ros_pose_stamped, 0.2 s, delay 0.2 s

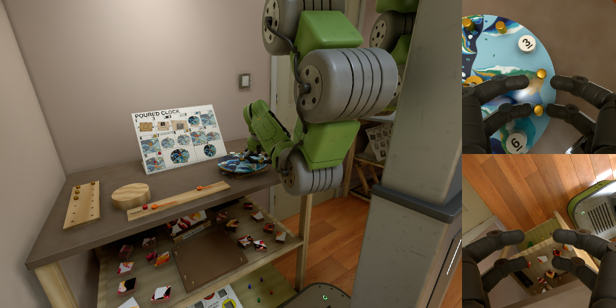R 369 -416 925, 0 0 -100, -86 51 0, 30, tips 18 -23 131, 18 23 131, -18 23 131, -18 -23 131. L 401 30 886, 38 -37 -85, -69 -72 0, 22, tips 19 19 131, 18 -19 131, -18 -16 128, -18 16 128. Base. Camera -230 537 1211, 81 -47 -34, -51 -86 -5
right_pose: {position: {x: 0.3687, y: -0.4155, z: 0.9249}, orientation: {x: -0.496, y: 0.868, z: 0.000, w: 0.002}}
right_gripper: {position: 0.0299}
right_thumb: {thumb_x: 0.0184, thumb_y: -0.0228, thumb_z: 0.1307}
right_index: {index_x: 0.0184, index_y: 0.0230, index_z: 0.1305}
right_middle: {middle_x: -0.0184, middle_y: 0.0229, middle_z: 0.1305}
right_ring: {ring_x: -0.0184, ring_y: -0.0228, ring_z: 0.1307}
left_pose: {position: {x: 0.4011, y: 0.0302, z: 0.8861}, orientation: {x: 0.892, y: -0.359, z: 0.255, w: 0.103}}
left_gripper: {position: 0.0223}
left_thumb: {thumb_x: 0.0187, thumb_y: 0.0194, thumb_z: 0.1306}
left_index: {index_x: 0.0184, index_y: -0.0189, index_z: 0.1305}
left_middle: {middle_x: -0.0184, middle_y: -0.0158, middle_z: 0.1277}
left_ring: {ring_x: -0.0184, ring_y: 0.0163, ring_z: 0.1283}
base: {forward: 0.0000, left: 0.0000, turn_left: 0.000}

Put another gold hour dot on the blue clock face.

right_pose: {position: {x: 0.3684, y: -0.4155, z: 0.9250}, orientation: {x: -0.496, y: 0.868, z: 0.000, w: 0.001}}
right_index: {index_x: 0.0184, index_y: 0.0231, index_z: 0.1302}
right_middle: {middle_x: -0.0184, middle_y: 0.0230, middle_z: 0.1303}
right_ring: {ring_x: -0.0184, ring_y: -0.0223, ring_z: 0.1309}
left_pose: {position: {x: 0.4013, y: 0.0308, z: 0.8962}, orientation: {x: 0.892, y: -0.359, z: 0.256, w: 0.103}}
left_gripper: {position: 0.0231}
left_thumb: {thumb_x: 0.0187, thumb_y: 0.0198, thumb_z: 0.1306}
left_index: {index_x: 0.0184, index_y: -0.0194, index_z: 0.1305}
left_middle: {middle_x: -0.0184, middle_y: -0.0193, middle_z: 0.1302}
left_ring: {ring_x: -0.0184, ring_y: 0.0194, ring_z: 0.1299}
